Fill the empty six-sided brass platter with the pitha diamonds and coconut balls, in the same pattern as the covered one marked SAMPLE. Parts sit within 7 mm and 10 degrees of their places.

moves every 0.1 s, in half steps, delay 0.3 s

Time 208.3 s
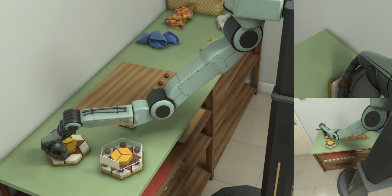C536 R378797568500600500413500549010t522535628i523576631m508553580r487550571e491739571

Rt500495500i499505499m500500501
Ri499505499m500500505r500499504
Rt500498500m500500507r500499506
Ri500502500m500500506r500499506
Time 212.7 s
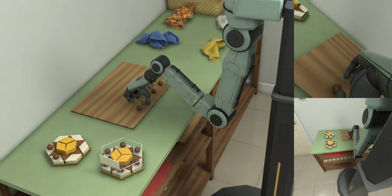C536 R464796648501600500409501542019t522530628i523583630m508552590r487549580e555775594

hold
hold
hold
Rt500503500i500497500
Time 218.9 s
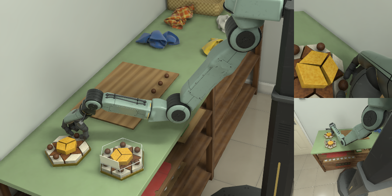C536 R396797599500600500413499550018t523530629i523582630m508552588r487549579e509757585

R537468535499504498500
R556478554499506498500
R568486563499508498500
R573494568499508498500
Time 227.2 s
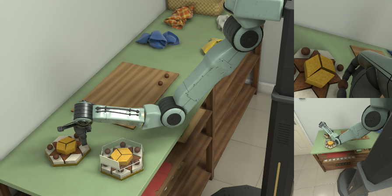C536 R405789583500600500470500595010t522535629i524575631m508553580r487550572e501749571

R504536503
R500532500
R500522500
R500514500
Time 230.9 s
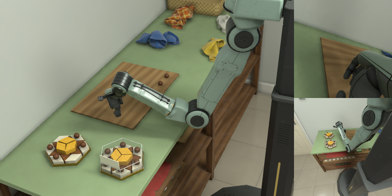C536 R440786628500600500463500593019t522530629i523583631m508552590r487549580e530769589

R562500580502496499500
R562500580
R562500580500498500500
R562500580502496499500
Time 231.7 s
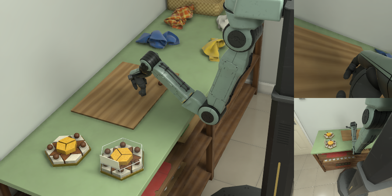C536 R466786662500600500458500591019t522530629i523583631m508552590r487549580e546773599

R561500579
R557504572502498499500
R547506561502496499500
R534504545
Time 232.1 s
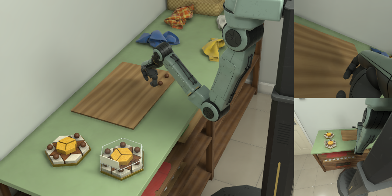C536 R481786682500600500454500589019t522530629i523583631m508552590r487549580e550773604

R522504529502498499500
R512502514
hold
hold
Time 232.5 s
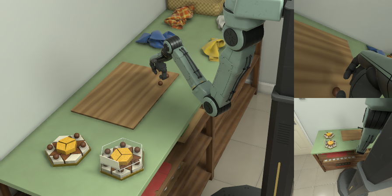C536 R492787696500600500452500588019t522530629i523583631m508552590r487549580e552772610

hold
R497524499
R496548500
R497558499
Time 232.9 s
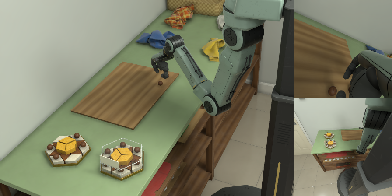C536 R493787698500600500451500587019t522530629i523583631m508552590r487549580e553772610

R499554498
R499538498
R500520500
R500508500
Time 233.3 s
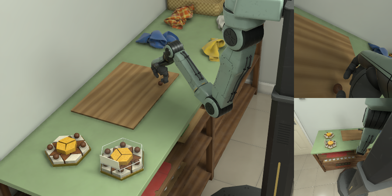C536 R492796698501600500451500587019t522530629i523583631m508552590r487549580e554773608

hold
hold
hold
R501498502
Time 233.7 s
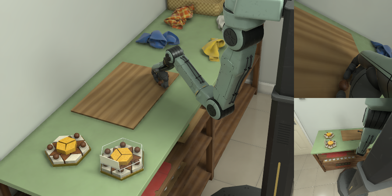C536 R492802698500600500451500587019t522530629i523583631m508552590r487549580e555773606

Rt500502500i500498500
R501498502t500505500i500494500
hold
R503500501i501494500
Ri501494500
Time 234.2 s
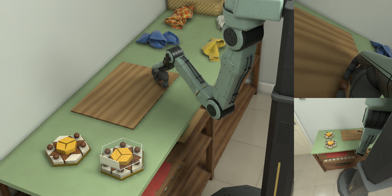C536 R492802698500600500451500587017t522531629i523582631m508552590r487549580e555773606

R500500500i500499500
Rt500499499i500499498m500500499r500500499
Rt500501499i500498498m500500496r500500496
R500498500t501503499i501496499
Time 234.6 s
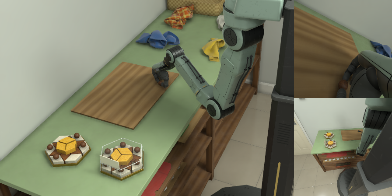C536 R493801698500600500451500587011t522534629i524575631m508552590r487549580e555773606

R500492500m500500496r500500496
R500484500m500500496r500500497
R500472500t500502499m500500496r500500497
R498462496m500500497r500501497
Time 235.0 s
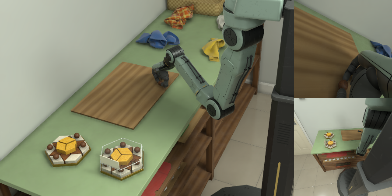C536 R493801698500600500451500587010t523534628i524575631m508552586r487549576e555773606

R486454487498494501500
R467452472498490501500
R444458455500486500500
R426468438500482500500
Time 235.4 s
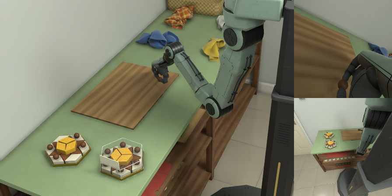C536 R492794697500600500451500587009t523535628i524575631m508553581r487549572e554773607

R419482430500480500500
R419492430500480500500
R419498430498480501500
R417500431498480501500
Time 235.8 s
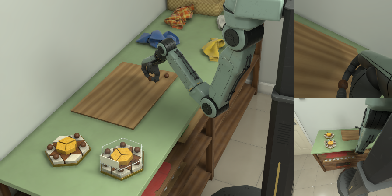C536 R479786686500600501441499580009t523535628i524575631m508553581r487550572e550772608

R416500429498480501500
R416500429498480501500
R416500429498480501500
R418500428498480501500
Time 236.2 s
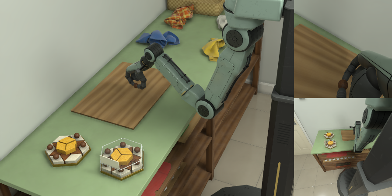C536 R460785671500600501429500571009t523535628i524575631m508553581r487550572e544771606

R419500430499480503500
R417498431499480503500
R418500428500480500500
R416500429500482500500
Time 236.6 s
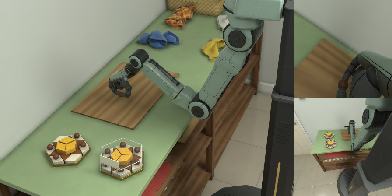C536 R442785654501600500419500559009t523535628i524575631m508553581r487550572e536769603

R417498431499482503500
R417498431499480503500
R419500430499480503500
R419500430499480503500
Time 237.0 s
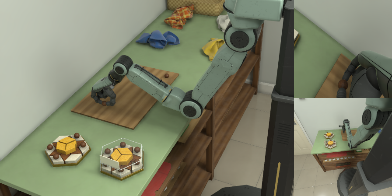C536 R426786640501600500412501548009t523535628i524575631m508553581r487550572e526765601

R417500431499480503500
R417500431499480503500
R417500431499482503500
R418502433499482503500
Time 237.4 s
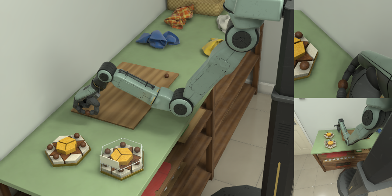C536 R405785623501600500405501532009t523535628i524575631m508553581r487550572e514759598

R427506440501480502500
R438510449501480502500
R453510464499486503500
R470508478499490503500
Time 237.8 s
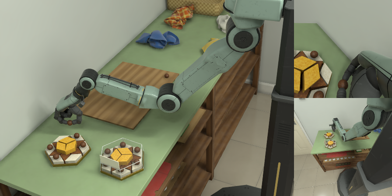C536 R387786607501600500402501517009t523535628i524575631m508553581r487550572e501750594

R486504491499494503500
R497502499
R498500501
hold
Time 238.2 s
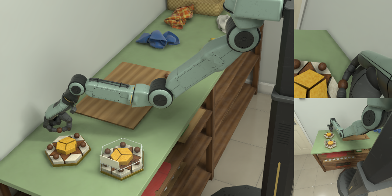C536 R378788599501600501400501507009t523535628i524575631m508553581r487550572e493741592

hold
R501518502
R499536503
R499538503
R500528500
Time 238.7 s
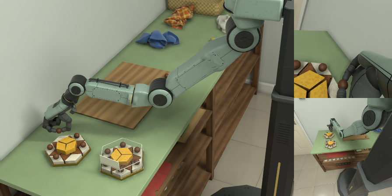C536 R377788599500600500400500507009t523535628i524575631m508553581r487550572e493741592

R500520500
R500514500
R500506500
hold
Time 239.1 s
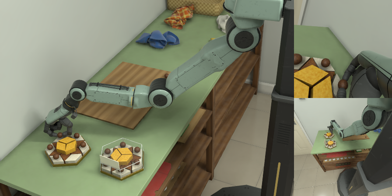C536 R377795600500600500400500507009t523535628i524575631m508553581r487550572e493742592

hold
hold
Rm500500499
Rt500501500i500499500m500500499
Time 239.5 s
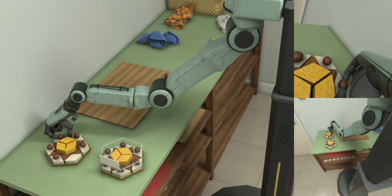C536 R377798599500600500400500507009t523535628i524575631m508553581r487550572e493742592

Rt500499500i500501500m500500501
Rm500500501
Rt500499500i500501500
Rt500498500i500501500
Rt500496500i500503500
Rt500494500i499507499m500500502r500499502
Rt500497500i499505499m500500505r500499505
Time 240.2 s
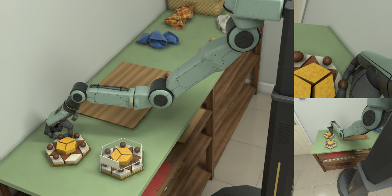C536 R377798599500600500400500507011t523534629i524577631m508553581r487550572e493742592

Rm500500506r500499506
R500498500t500501500m500500505r500500505
R500492500
R500484500m499500502
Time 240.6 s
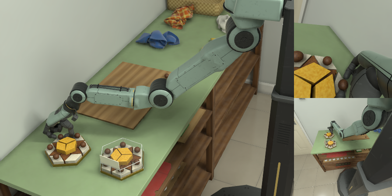C536 R377798599500600500400500507020t523529629i523583630m508552585r487549575e493742592

R500472500r500500501
R504464503m500500501
R518464517
R538470536
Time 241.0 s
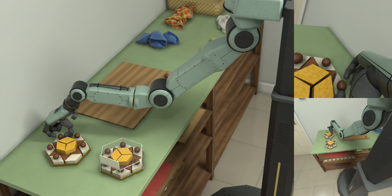C536 R377796599500600500400500507019t523529629i523583630m508552589r487549579e493742592

R558478553500502500500
R571486564
R576494570499502498500
R575498571
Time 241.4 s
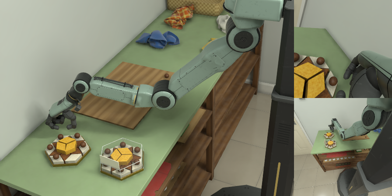C536 R381788603499600500400499507019t523530629i523583630m508552590r487549580e496745594

R577502572499504498500
R577502572
R577502572501502497500
R576502573501502497500
